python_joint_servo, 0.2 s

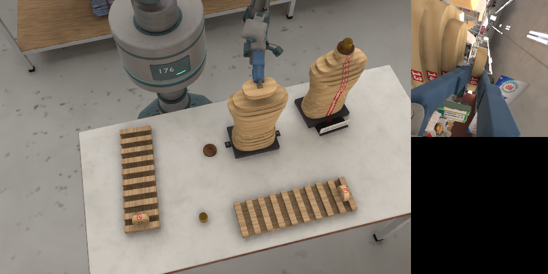R joints -64 50 134 84 -91 94, 416 232 340, 94 -33 0, 0 1 100, 17. Torso joints 262. Base. Camera 1059 -86 1283, -47 10 -88, 29 96 -5
arm.servo_j([-1.122, 0.873, 2.347, 1.458, -1.581, 1.641])
arm.gripper.move(0.017)
torso.move(0.262)
base.move(0.000, 0.000, 0.000)

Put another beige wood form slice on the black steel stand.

arm.servo_j([-1.121, 0.871, 2.348, 1.457, -1.580, 1.639])
arm.gripper.move(0.000)
